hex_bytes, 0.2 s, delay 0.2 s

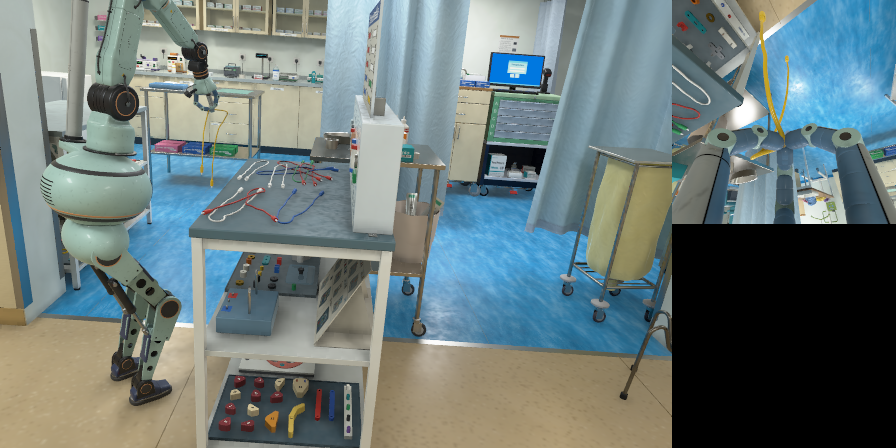R -496 282 2121, 15 92 36, -48 -25 84, 3, tips 0 -8 132, 9 4 132, -8 6 133. Base. Camera 1336, 2 33 94, 100 -7 0

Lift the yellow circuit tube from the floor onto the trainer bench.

6317DC6287D26F27E1FFF800800800800800800800800800800800800
